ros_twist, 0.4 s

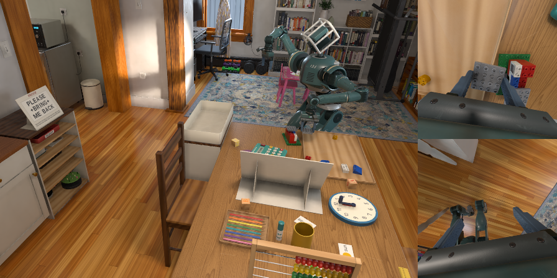R 320 -266 1054, 0 0 -100, 0 -100 0, 110. L 394 455 838, -1 0 -100, 84 -54 -1, 63. Base. Camera 1614 1900 1768, -30 -82 -49, -94 34 1

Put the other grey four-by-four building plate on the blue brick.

right_twist: {linear: {x: 0.000, y: 0.000, z: 0.000}, angular: {x: 0.00, y: 0.00, z: 0.00}}
right_gripper: {position: 0.110}
left_twist: {linear: {x: 0.148, y: -0.074, z: -0.001}, angular: {x: 0.01, y: 0.00, z: 0.44}}
left_gripper: {position: 0.052}
cmd_vel: {linear: {x: 0.000, y: 0.000}, angular: {z: 0.000}}
